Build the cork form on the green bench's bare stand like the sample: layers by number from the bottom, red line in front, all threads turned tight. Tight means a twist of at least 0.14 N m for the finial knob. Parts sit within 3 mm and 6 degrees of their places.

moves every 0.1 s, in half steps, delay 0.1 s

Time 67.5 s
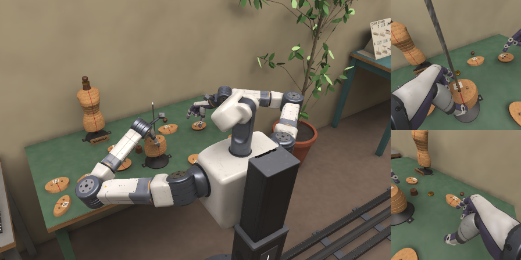C536 R506738607467591474431496573050t515502625i515591626m506543574r490540566l479539559e620699584 L453733562534591525550505414056t515502624i514405626m506456567r490459559l478459553e409718460

R577536574500484500500t500498500i500502500m500500501r500500501l500500501e544518481 L438456470m500500506r500501503
R577536574501484502500e533518484 L421468471499502498500m500500505l500500503
R577536574501484502500e527516486 L408486499499506498500r500500502l500500502
R578538576500486500500 L406504533499510498500m500500502r500500502l500500502
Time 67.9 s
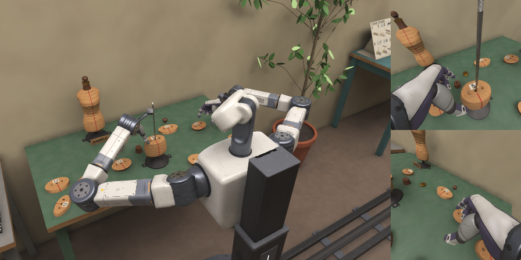C536 R524746623469590470423495564053t515500625i515593626m506543575r490540567l478539560e628703581 L435726559535591523548504412056t515502624i514405626m506456573r490460563l478460558e408714451

R575538576500486500500 L416524551497510500500r500500502
R575538576502486499500 L426536551497508500500r500500502
R573536570502486499500 L443538537499506498500r500500502
R567532562502486499500r500500499 L460528524500504500500r500500502l501501501
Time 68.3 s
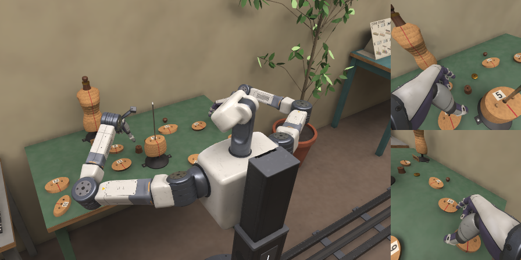C536 R537753637472590468418495557053t515500625i515593626m506543575r490540567l478539560e628708580 L423732567537591520543502410056t515502624i514405626m506456574r490460565l478460559e408717457

R551524549500488500500 L480516513
R536516536500492500500
R519510518
hold
